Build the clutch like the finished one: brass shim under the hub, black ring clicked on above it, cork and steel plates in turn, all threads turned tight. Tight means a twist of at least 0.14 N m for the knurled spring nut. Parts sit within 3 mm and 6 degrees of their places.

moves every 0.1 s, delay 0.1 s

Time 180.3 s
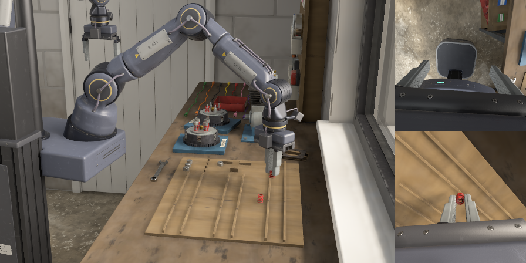C518 R551648616500600500566500425015e495546652 L410596750500600500594500467110e342515719

R481489551501489500500
R481490550501489501500
R481492550500489501500
R481493550500489500500
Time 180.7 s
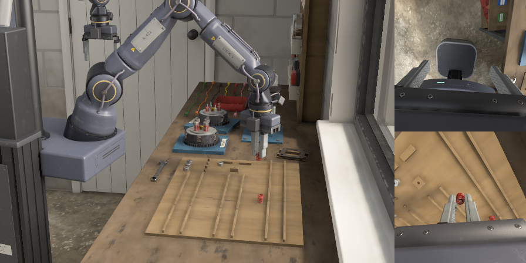C518 R543643638500600500577500437015e486534659 L410596750500600500594500467110e342515719

R481493551500488500500
R481494550500488500500
R481495550501488500500
R480495551501488500500
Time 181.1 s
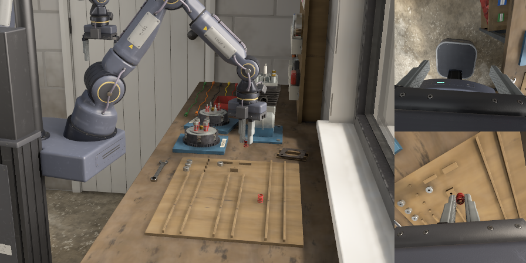C518 R535641660500600499587499451015e478528664 L410596750500600500594500467110e342515719

R480495552500488500500
R480495551500487500500
R481495550500487500500
R482495550501488500500
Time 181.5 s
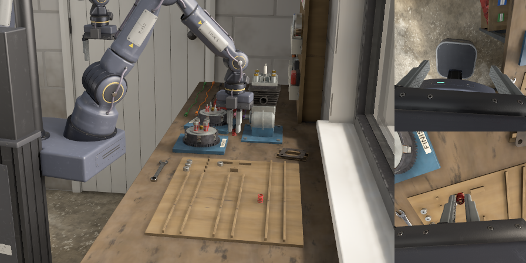C518 R527639682500600500595499468015e473525668 L410596750500600500594500467110e342515719

R481496550501488501500
R480496551500487501500
R480496551500487500500
R481495552500487499500
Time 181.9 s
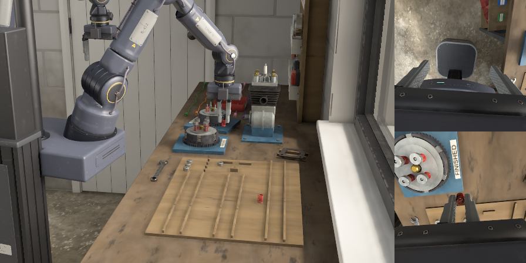C518 R519638703500600500599500486015e472524673 L410596750500600500594500467110e342515719

R481496551500488500500
R483496551501489500500
R484496552501488500500
R487495551500489500500
